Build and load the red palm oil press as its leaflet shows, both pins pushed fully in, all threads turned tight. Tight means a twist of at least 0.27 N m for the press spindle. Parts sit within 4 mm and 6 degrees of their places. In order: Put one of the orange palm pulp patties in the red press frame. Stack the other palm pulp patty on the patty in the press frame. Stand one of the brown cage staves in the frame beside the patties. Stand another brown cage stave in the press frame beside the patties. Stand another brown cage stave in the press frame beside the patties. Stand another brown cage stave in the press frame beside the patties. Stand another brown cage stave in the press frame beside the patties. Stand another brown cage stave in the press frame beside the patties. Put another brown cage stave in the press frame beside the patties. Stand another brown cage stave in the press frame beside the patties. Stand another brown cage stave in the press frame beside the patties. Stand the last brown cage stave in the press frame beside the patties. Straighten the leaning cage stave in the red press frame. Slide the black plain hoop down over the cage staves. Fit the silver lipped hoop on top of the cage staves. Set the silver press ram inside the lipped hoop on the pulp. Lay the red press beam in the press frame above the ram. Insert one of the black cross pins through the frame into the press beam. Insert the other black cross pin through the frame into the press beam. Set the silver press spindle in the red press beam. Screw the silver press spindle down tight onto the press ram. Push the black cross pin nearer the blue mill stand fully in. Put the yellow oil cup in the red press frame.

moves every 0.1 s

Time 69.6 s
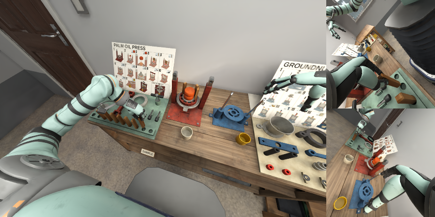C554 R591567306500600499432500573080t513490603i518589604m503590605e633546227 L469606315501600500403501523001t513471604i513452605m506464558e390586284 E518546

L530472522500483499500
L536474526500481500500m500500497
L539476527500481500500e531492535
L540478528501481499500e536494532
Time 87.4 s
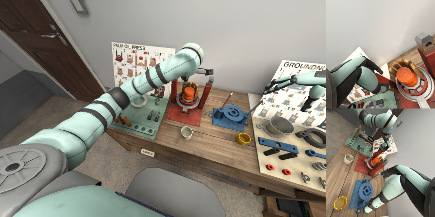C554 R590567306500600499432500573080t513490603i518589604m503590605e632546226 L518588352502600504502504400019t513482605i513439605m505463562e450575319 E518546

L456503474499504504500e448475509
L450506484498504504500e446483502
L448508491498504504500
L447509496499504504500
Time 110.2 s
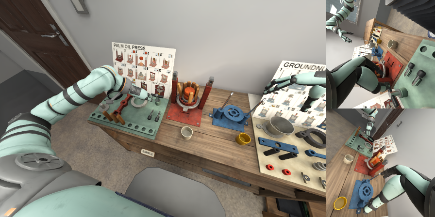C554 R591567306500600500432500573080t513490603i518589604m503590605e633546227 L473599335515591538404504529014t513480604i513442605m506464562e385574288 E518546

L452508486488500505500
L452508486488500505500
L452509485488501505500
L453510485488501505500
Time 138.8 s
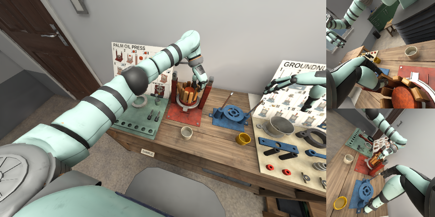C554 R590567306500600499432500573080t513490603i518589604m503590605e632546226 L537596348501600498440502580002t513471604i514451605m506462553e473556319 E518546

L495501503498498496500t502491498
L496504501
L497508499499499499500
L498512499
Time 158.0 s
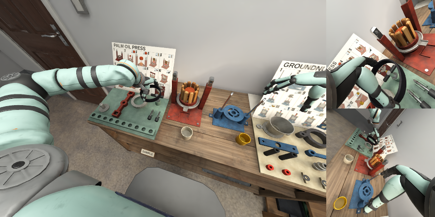C554 R591568306500600499432500573080t513490603i518589604m503590605e633546226 L482599347499600500452500412081t513520598i517403600m503404602e398551308 E518546

L546485479500495499500t498491503i499510504m501505501
L548486480500495500500t498490503i499511504m501507501
L549487484500495500500t498489504i499513505
L549489491500494500500i499512504
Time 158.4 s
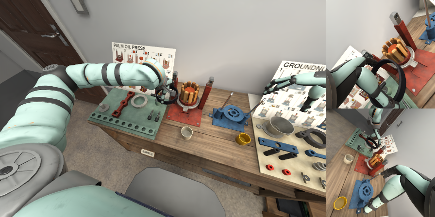C554 R591568306500600499432500573080t513490603i518589604m503590605e633546226 L503594340500600500460500408081t513519598i518403600m504404602e419552320 E518546

L549492499500494500500t499490503
L547495509500495499500
L542498517500495499500
L530500524501496499500
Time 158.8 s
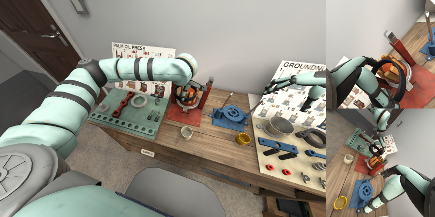C554 R590568306500600499432500573080t513490603i518589604m503590605e632546226 L524593344499600499468499405081t513519598i518403600m504404602e442552325 E518546

L518502529501497499500
L510503529
L506503526
L502501517i499513505m500508502
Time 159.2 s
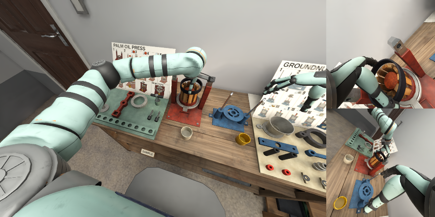C554 R590568306500600499432500573080t513490603i518589604m503590605e632546226 L531595356499600499471499404081t513519598i518403600m504404602e450554324 E518546

hold
hold
hold
Lt499493503i499511504
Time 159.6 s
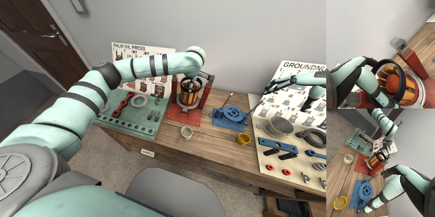C554 R590568306500600499432500573080t513490603i518589604m503590605e632546226 L531595357500600500471500404081t513519598i518403600m504404602e450554324 E518546

Li499510504m501507502
Lt499494502i499510503
Lm501506501
Lt499494502i499508503m500505501
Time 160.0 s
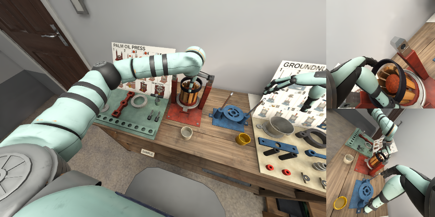C554 R590568306500600499432500573080t513490603i518589604m503590605e632546226 L531595358500600500471500404081t514519598i518403600m504404602e449554324 E518546

Lt498494502i499509503
L498498499t498492503i499511504m500507501
L497498499
hold
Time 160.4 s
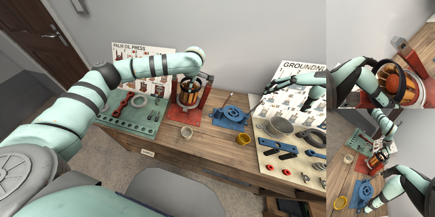C554 R590568306500600499432500573080t513490603i518589604m503590605e632546226 L531595358500600500471500404081t513520598i518404600m504404602e449554324 E518546

Li499510504
L499497499
hold
L499498499500500501500
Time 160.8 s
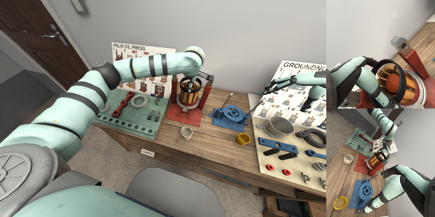C554 R590568306500600499432500573080t513490603i518589604m503590605e632546226 L531595358500600500471500404081t513520598i518403600m504405602e449554324 E518546

L500500500499500503500
L501502500499500503500t499493502i499509503m501505501
L500504500
L499506499t499494502
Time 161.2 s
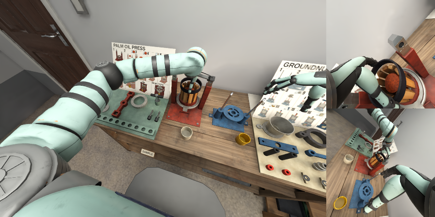C554 R590568306500600499432500573080t513490603i518589604m503590605e632546226 L531597358496600499471498404081t513519598i518403600m504404602e451554324 E518546

L498508499t498494502m500506501
L498510499t498493503i499511504m500507502
L499511499t498492503
L499510499
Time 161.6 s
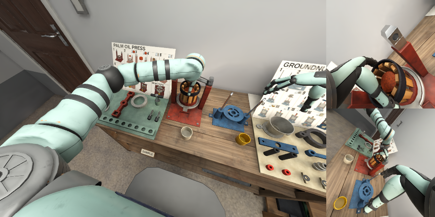C554 R590568306500600499432500573080t513490603i518589604m503590605e632546226 L531602358496600499471498404081t513520598i518404600m504404602e451558324 E518546

hold
hold
Lt499492503i499509504
hold
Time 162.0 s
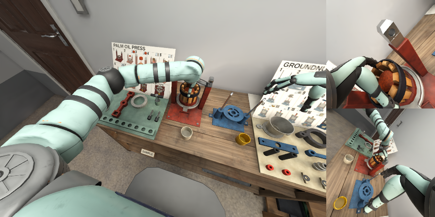C554 R590568306500600499432500573080t513490603i518589604m503590605e632546226 L531604358496600499471498404081t512520598i518403600m504405602e451559323 E518546

Lt500493502i499509503m500506501
Lt500494502i499508503m500505501
L499498501t500496501i499507502m501503500
L500498504t499496502i499508503m501504501
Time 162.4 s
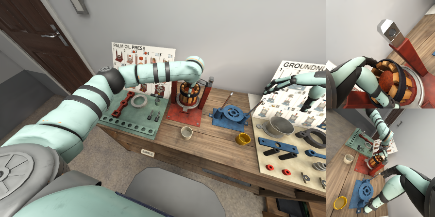C554 R590568306500600499432500573080t513490603i518589604m503590605e632546226 L531604358496600499471498404081t514519598i517403600m503404602e451559323 E518546

L501497504t498495502m501505501
L500497502t497493503i499510504m500506501
L498500501t499496502i500503501m500502500
L497503502501500498500t501499500i501494497m500496499
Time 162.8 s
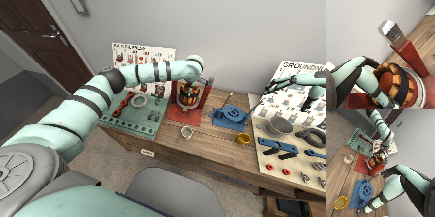C554 R591568307500600500432500573080t513490603i518589604m503590605e633546227 L532604360497600499471498404081t513520598i517411603m504409603e452559324 E518546

L497502502503500496500t500501499i501491496m500494498
L497498501507500495500t500501499i500492496m500494498
L497495500511500496500t500502498i500494497m500496498
L498494498512500496500t498501499
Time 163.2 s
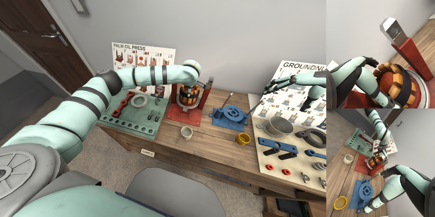C554 R591568307500600499432500573080t513490603i518589604m503590605e633546227 L531604360503600509471510405081t515522597i517402598m504402601e448561324 E518546

L498494498513500496500t498501499e494502500
L498495497513500496500t499500500m500497498
L498496496513500496500t500499501
L498496495513500496500m499498499
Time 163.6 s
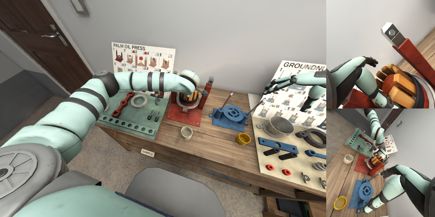C554 R590568306500600499432500573080t513490603i518589604m503590605e632546226 L531602359508595529472530409081t513523596i517400597m504399599e445562323 E518546

L497496495513500496500
L497498495513500496500
L498499495513500496500
L498499495513500496500
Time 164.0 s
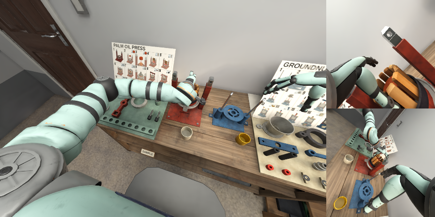C554 R591568306500600499432500573080t513490603i518589604m503590605e633546226 L531601358514587547474549417081t513522597i517400597m503399599e443567322 E518546

L497499495513500496500e498508498
L497501494513500496500
L497502493512500496500
L497503493511500496500
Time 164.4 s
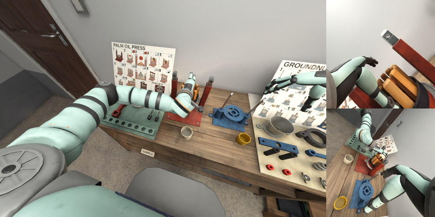C554 R590567306500600499432500573080t513490603i518589604m503590605e632546226 L530601356519575563478566428081t513522597i517400597m503399599e442572320 E518546

L497504494511500496500
L497506494510500497500
L497507495508500498500
L498507495505500498500
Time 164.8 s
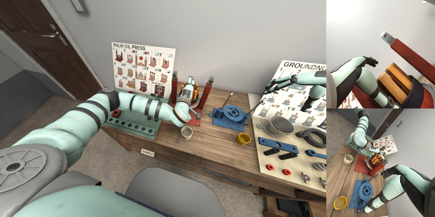C554 R591567306500600499432500573080t513490603i518589604m503590605e633546226 L529603354522564573481576439081t513522597i517400597m503399599e442578318 E518546

L498507496
L497505496
L497502495e500499500
L497498494
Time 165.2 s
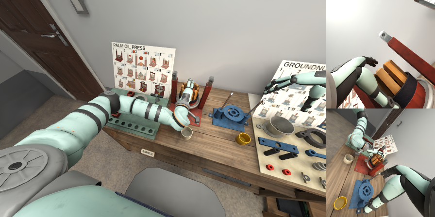C554 R591567306500600499432500573080t513490603i518589604m503590605e632546226 L529606352522563574482578440081t513522597i517400597m503399599e442580317 E518546

L497496494
hold
hold
hold
hold
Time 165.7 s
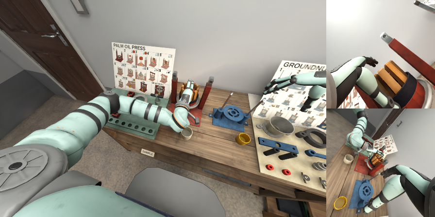C554 R591568306500600499432500573080t513490603i518589604m503590605e632546226 L528606351522563574482578440081t513522597i517400597m503399599e442580317 E518546

L494494491499500500500t500502499i501498499m500499499
L488491482497500501500t499504497i501496497m500496497
L478494481492500503500
L468499484488500504500e471495499
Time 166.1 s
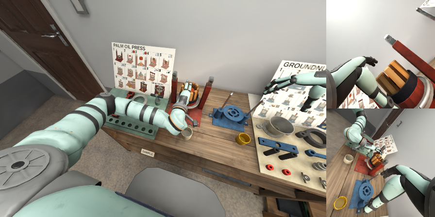C554 R590568306500600499432500573080t513490603i518589604m503590605e632546226 L523604345521568570480573435081t513525595i518397595m503396597e436581316 E518546

L459505490487500504500t500501499i500499499e463489499
L453510497486500504500e457484498
L452512503485500505500e455477496
L453513509485499505500e457471494
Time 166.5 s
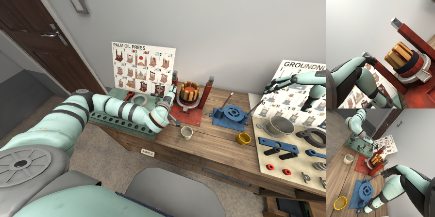C554 R591567306500600499432500573080t513490603i518589604m503590605e633546226 L504608342517583554475556421081t513526594i518396594m503395596e418574314 E518546

L454514515485499505500e461466493
L455514518486500505500e465466491
L456514520486500505500e470467490
L457514521485499505500
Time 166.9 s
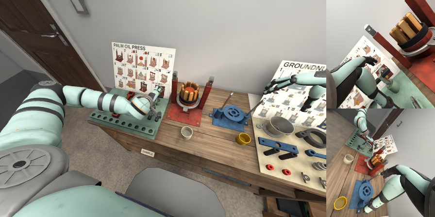C554 R591567306500600499432500573080t513490603i518589604m503590605e633546227 L484616350510593534472536411081t513526594i518396594m503395596e402559310 E518546

L458514522486499504500
L458515522486500504500
L458515521486500505500
L459515520487500504500
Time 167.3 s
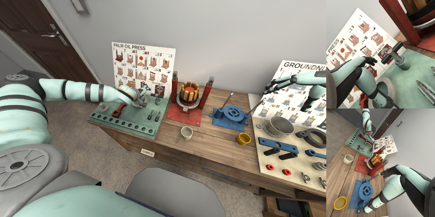C554 R591567306500600499432500573080t513490603i518589604m503590605e633546226 L465623359503599513471513405081t513526594i518396594m503395596e394550305 E518546

L466513515489500503500
L476508511492500503500e502491502
L487503506496500502500
hold
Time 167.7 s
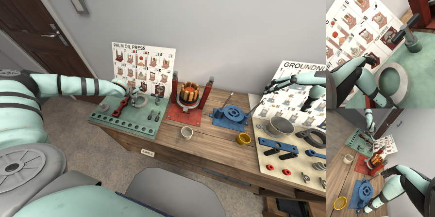C554 R591567306500600499432500573080t513490603i518589604m503590605e633546226 L454628364500600500470500404081t513526594i518396594m503395596e394546305 E518546

hold
hold
hold
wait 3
L501499499
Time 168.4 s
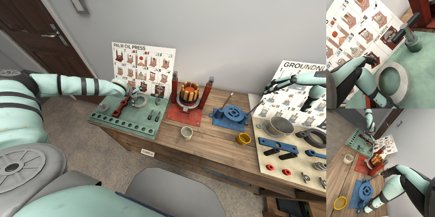C554 R591567306500600499432500573080t513490603i518589604m503590605e633546226 L454628364499600500471500404081t513526594i518396594m503395596e394546305 E518546

hold
hold
L500498499
hold
L500503499t500499501m500502501
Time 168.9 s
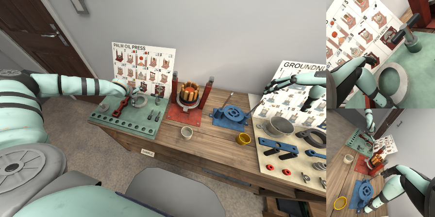C554 R591567306500600499432500573080t513490603i518589604m503590605e633546226 L454629364499600501470500404081t513526594i518396594m503395596e394546305 E518546

L500510498499500500500t500494503i500504502m500504501
L501515498t500498501i500501501m500501501
L501516498t500493504i500504503m500503501
L500512498500500499500t500489505i499507503m500504501
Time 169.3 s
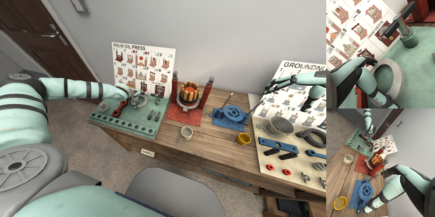C554 R591567306500600499432500573080t513490603i518589604m503590605e633546226 L454635363500600499470499404081t513521597i518398596m503398597e395550306 E518546

Lt500502499i500500501m500500501
Li500499499m500498500
Li500498499
Lm500505503
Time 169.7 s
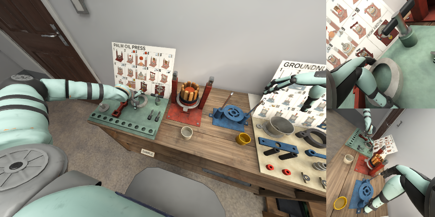C554 R591567306500600499432500573080t513490603i518589604m503590605e633546226 L454636363500600499470499404081t513524596i518398596m503397597e395551306 E518546

hold
hold
Lt500496502i500503501m500501500
Lt501485507i500510505m500505501
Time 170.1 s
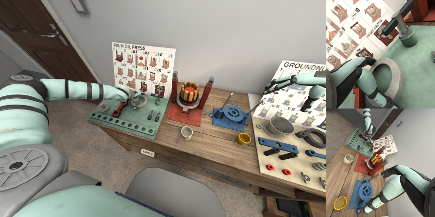C554 R591567306500600499432500573080t513490603i518589604m503590605e633546226 L454636363500600499470499404081t513523596i518399596m503401600e395551306 E518546

Lt501473509i499517506m500509501
Lt501471509i499518506m500512502
Lt501472508i499518506m501513503
L500499500t500472507m501513503
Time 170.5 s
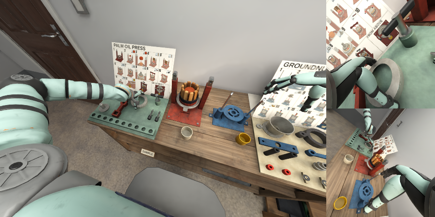C554 R591567306500600499432500573080t513490603i518589604m503590605e633546227 L454636363500600499471499404081t514518599i518402598m503402600e395551306 E518546

L500498500
Lm501514503
L499498499
L500497499
L500496499
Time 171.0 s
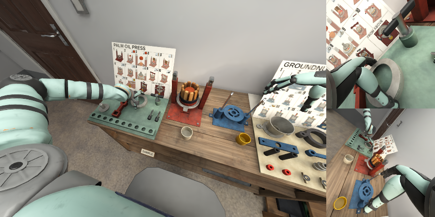C554 R591567306500600499432500573080t513490603i518589604m503590605e633546226 L455636363500600499471499404081t513517599i518403598m503403600e395551306 E518546

L500496499
L500496499t499475506
L500496499
L500496499
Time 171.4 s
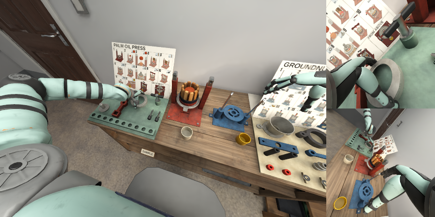C554 R591567306500600499432500573080t513490603i518589604m503590605e633546226 L455635363500600499470499404081t512517599i518403599m503403601e395550306 E518546

L500496499
L500496499
L500496499
hold
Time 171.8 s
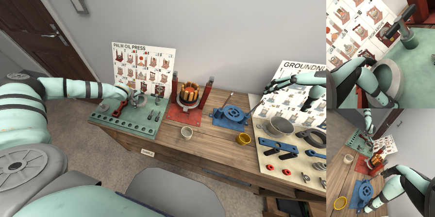C554 R591567306500600499432500573080t513490603i518589604m503590605e633546226 L455634363500600499470499404081t512517599i518403599m503403601e395550306 E518546

L499497499
hold
L500497499
Lt500476506m501514503
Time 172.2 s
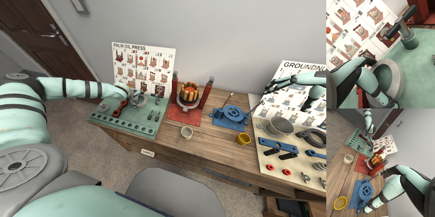C554 R591567306500600499432500573080t513490603i518589604m503590605e633546226 L455633363500600499470499404081t512517599i518403599m503403601e395550305 E518546

L500492499
L500483498
L502473494
L507463488
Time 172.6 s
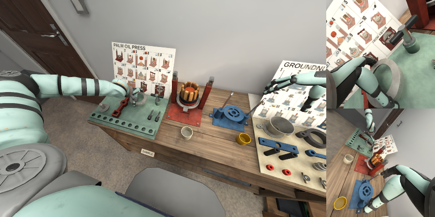C554 R591567306500600499432500573080t513490603i518589604m503590605e633546226 L455627362501600499470500404081t512518599i518404599m503404601e393546304 E518546

L513460482
L522461477
L532466476e510486508
L539473477
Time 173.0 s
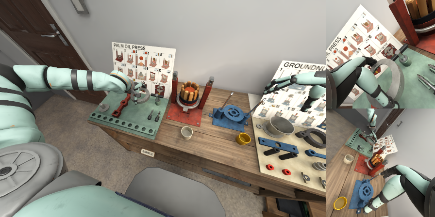C554 R591567306500600499432500573080t513490603i518589604m503590605e633546227 L465610353500600500471500404081t512518599i518404599m503404601e394538304 E518546

L544478478
L546480479t501476506i498515504
L546481480500500500500
L546483481
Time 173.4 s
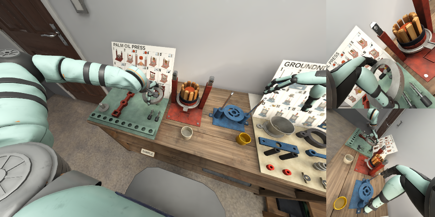C554 R591567306500600499432500573080t513490603i518589604m503590605e633546226 L485602344500600500471500404081t513518599i518404599m503404601e406537313 E518546

L547483482
L548483484
L549484489e550492515
L549486496
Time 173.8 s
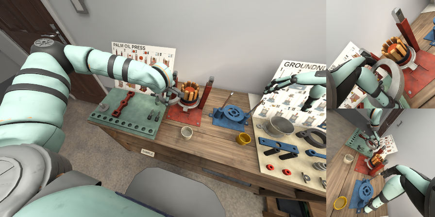C554 R591567306500600499432500573080t513490603i518589604m503590605e633546226 L506596339500600499471499404081t513518599i518404599m503404601e426535322 E518546

L547489505
L544493515
L535496524
L523501530
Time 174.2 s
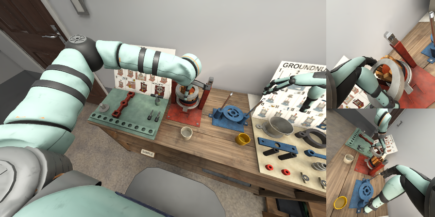C554 R591568307500600499432500573080t513490603i518589604m503590605e632547227 L526593345499600499471499404081t513518599i518404599m503404601e445536325 E518546

L513503531t499477506m501514502
L508503528
L504502521
hold
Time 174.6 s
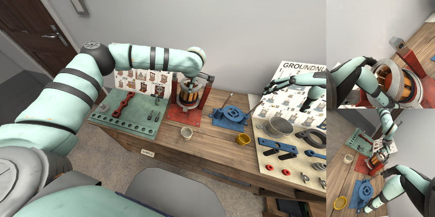C554 R591568306500600499432500573080t513490603i518589604m503590605e632546226 L531595357500600499471499404081t513518599i518404599m503404601e450540325 E518546

hold
hold
L498499500
hold
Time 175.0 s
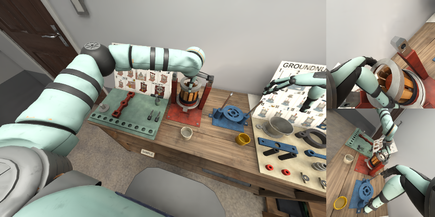C554 R591568306500600499432500573080t513490603i518589604m503590605e632546226 L531595358500600499471499404081t513518599i518404599m503404601e450541325 E518546

hold
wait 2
Lt498478506i499514504m501515503
L497497499
hold
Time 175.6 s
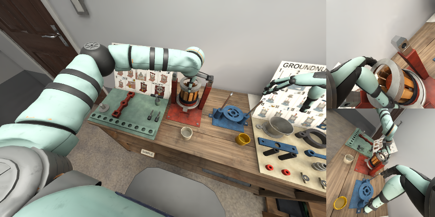C554 R591568306500600499432500573080t513490603i518589604m503590605e632546226 L531595358500600499471500404081t512519599i518404599m503404602e450540325 E518546

hold
Lt499479506
hold
L499499499t499480506i499513504m501514502
L501503499501500502500
L502506499502500504500
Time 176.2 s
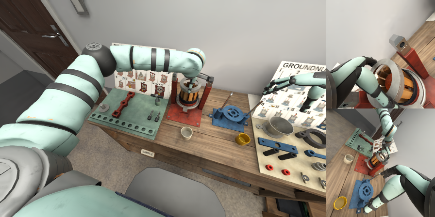C554 R591568306500600499432500573080t513490603i518589604m503590605e633546226 L531597358498600500471500404081t512519599i518404599m503404602e451541325 E518546

L501506499502500503500t500481506i499512504
L499506498
L498506499
L498506499t500481505
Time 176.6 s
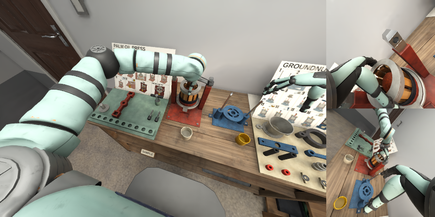C554 R591568306500600499432500573080t513490603i518589604m503590605e632546226 L531600358496600501471500404081t512519599i518404599m503404602e452543325 E518546

L499506499i499511503
L499506499t501485505i499508503m501510502
L499503499t499496502i500503501m500503501
Lt499502500i500500499m500500499
